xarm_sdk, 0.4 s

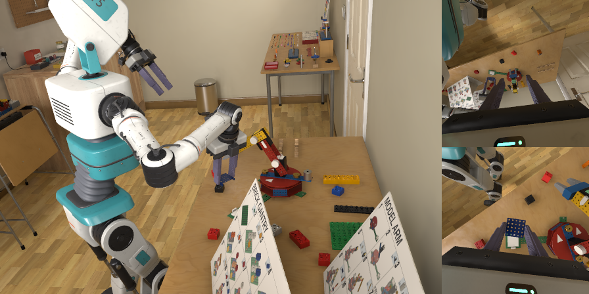R 272 -416 928, 3 27 -96, 100 -8 0, 51. L 322 -39 1163, 26 -54 -80, 89 46 -1, 60. Base. Camera -475 -1376 1607, 56 72 -42, 75 -65 -10
right.set_servo_cartesian([272.2, -416.2, 927.7, 179.7, -15.6, 85.7])
right.set_gripper_position(337)
left.set_servo_cartesian([322.3, -39.1, 1163.4, -179.2, 36.7, 117.6])
left.set_gripper_position(397)
base.move(0.0, 0.0, 0.0)

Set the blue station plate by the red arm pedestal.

right.set_servo_cartesian([271.9, -479.1, 852.7, 179.7, -15.1, 93.1])
right.set_gripper_position(271)
left.set_servo_cartesian([322.8, -39.3, 1163.0, -179.2, 36.6, 117.7])
base.move(0.0, -0.1, 0.0)
